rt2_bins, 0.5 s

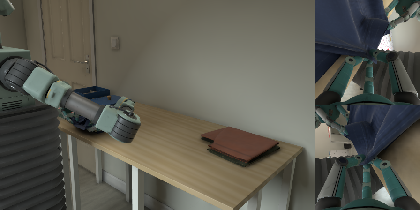R 390 -67 41, -19 80 -56, -10 -59 -80, 2, tips 0 -14 146, 1 4 147, -8 2 148. L 390 74 40, -19 -81 -56, 9 -58 81, 4, tips 0 13 146, -5 -4 143, -11 1 149. Base. Camera -354 -1181 519, 71 65 -27, 68 -73 1

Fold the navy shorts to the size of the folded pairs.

0 128 128 128 128 127 128 182 128 128 128 128 128 128 128 128 128 128 128 128 125 126 126 190 128 132 132 132 126 134 125 126 134 128 128 128
